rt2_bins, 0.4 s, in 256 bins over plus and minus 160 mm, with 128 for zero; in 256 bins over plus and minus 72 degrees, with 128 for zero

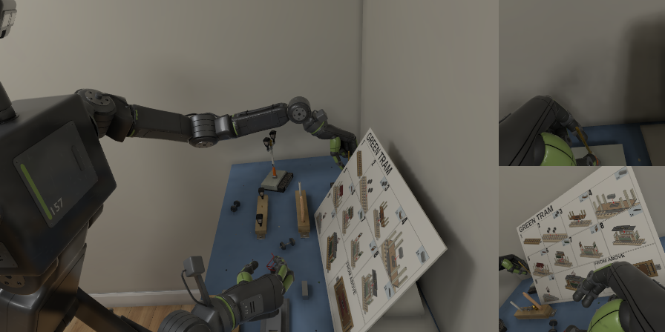R 462 -8 130, -5 94 -35, 100 5 0, 30, tips 15 24 124, 24 69 125, 6 69 126, -10 40 66, -21 39 59. L 663 412 103, 16 -32 -93, -91 -42 -1, 8, tips 15 -31 124, 15 -63 125, 6 -44 74, -10 -41 66, -22 -39 59. Base. Camera 571 -480 635, -20 85 -49, 98 14 -14

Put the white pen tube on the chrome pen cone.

0 128 128 128 128 128 128 175 128 128 128 128 128 128 128 128 128 128 128 128 128 128 128 128 127 168 145 136 129 236 128 128 128 128 128 128 128 128 128 128 128 128 128 128 128 128 128 128
